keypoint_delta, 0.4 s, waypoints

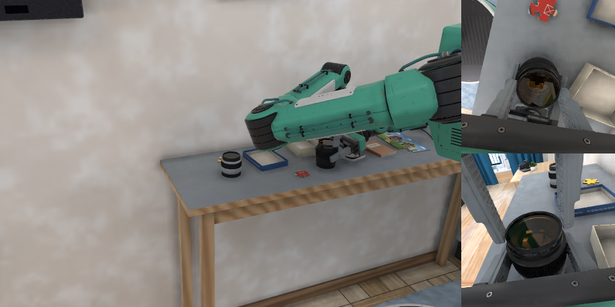R 311 576 1277, -84 31 -44, -46 -1 89, 69. L 316 529 1280, 0 100 -1, -55 1 84, 59. Base. Camera 619, 0 41 91, 100 -1 0

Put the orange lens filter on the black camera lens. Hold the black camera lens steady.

R501502500497503507503503496 L501506499503499495494501508 B500500500
